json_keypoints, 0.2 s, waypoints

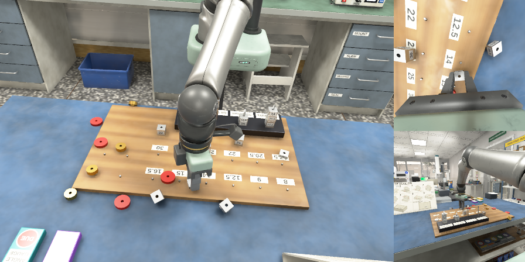R 724 -39 26, 0 0 -100, 95 33 0, 23. Base. Camera 1186 -27 579, -76 -2 -65, -6 100 5
{"arm": {"points": [723.9, -38.7, 146.0, 703.9, -45.6, 26.0, 744.6, -31.6, 26.1]}, "base": [0.0, 0.0, 0.000]}

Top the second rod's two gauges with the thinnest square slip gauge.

{"arm": {"points": [722.6, -37.7, 155.5, 713.4, -41.1, 35.5, 732.7, -34.2, 35.6]}, "base": [0.0, 0.1, 0.000]}
